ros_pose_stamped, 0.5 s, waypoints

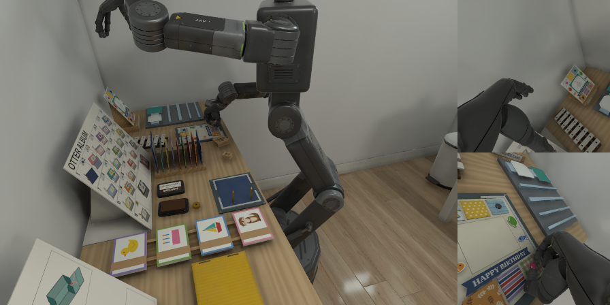R 295 -192 804, 0 0 -100, 78 -62 0, 8, tips 17 30 106, 18 63 107, 6 44 68, -10 41 60, -21 40 54. L 562 -6 1268, 1 -5 -100, -100 6 -1, 96, tips 15 12 123, 21 -106 124, 4 -106 125, -13 -107 122, -28 -104 102. Base. Camera 30 986 1419, 14 -83 -54, -99 -13 -5
right_pose: {position: {x: 0.2952, y: -0.1922, z: 0.8038}, orientation: {x: -0.900, y: -0.436, z: 0.001, w: 0.001}}
right_gripper: {position: 0.0080}
right_thumb: {thumb_x: 0.0172, thumb_y: 0.0303, thumb_z: 0.1062}
right_index: {index_x: 0.0180, index_y: 0.0625, index_z: 0.1071}
right_middle: {middle_x: 0.0065, middle_y: 0.0441, middle_z: 0.0683}
right_ring: {ring_x: -0.0097, ring_y: 0.0410, ring_z: 0.0599}
right_little: {little_x: -0.0212, little_y: 0.0402, little_z: 0.0544}
left_pose: {position: {x: 0.5618, y: -0.0058, z: 1.2679}, orientation: {x: 0.686, y: -0.727, z: 0.023, w: 0.015}}
left_gripper: {position: 0.0960}
left_thumb: {thumb_x: 0.0151, thumb_y: 0.0120, thumb_z: 0.1231}
left_index: {index_x: 0.0211, index_y: -0.1057, index_z: 0.1242}
left_middle: {middle_x: 0.0040, middle_y: -0.1063, middle_z: 0.1253}
left_ring: {ring_x: -0.0125, ring_y: -0.1069, ring_z: 0.1216}
left_little: {little_x: -0.0281, little_y: -0.1044, little_z: 0.1022}
base: {forward: 0.0000, left: 0.0000, turn_left: 0.000}

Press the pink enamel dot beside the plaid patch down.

right_pose: {position: {x: 0.2816, y: -0.1792, z: 0.8118}, orientation: {x: -0.900, y: -0.435, z: 0.001, w: 0.001}}
right_gripper: {position: 0.0089}
right_thumb: {thumb_x: 0.0173, thumb_y: 0.0308, thumb_z: 0.1063}
right_index: {index_x: 0.0181, index_y: 0.0630, index_z: 0.1079}
right_middle: {middle_x: 0.0065, middle_y: 0.0440, middle_z: 0.0735}
right_ring: {ring_x: -0.0097, ring_y: 0.0399, ring_z: 0.0641}
right_little: {little_x: -0.0212, little_y: 0.0382, little_z: 0.0575}
left_pose: {position: {x: 0.5618, y: -0.0060, z: 1.2679}, orientation: {x: 0.686, y: -0.727, z: 0.023, w: 0.015}}
